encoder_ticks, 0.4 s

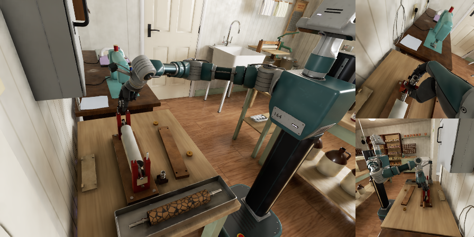R joints 81 47 -69 78 -133 102 -62, 661 -355 932, 29 13 -95, -1 -99 -14, 29, tips 15 26 124, 24 71 125, 6 71 125, -10 43 56, -22 42 51. Torso joints 598. Base. Camera 765 343 1339, -40 -74 -55, -90 42 10
2966,2588,1261,2932,532,3207,1340,29,15,26,124,24,71,125,6,71,125,-10,43,56,-22,42,51,598,0,0,2048

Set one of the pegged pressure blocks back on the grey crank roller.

2957,2589,1259,2936,530,3201,1348,15,17,50,116,23,58,122,5,58,120,-10,44,55,-22,42,51,598,0,0,2048
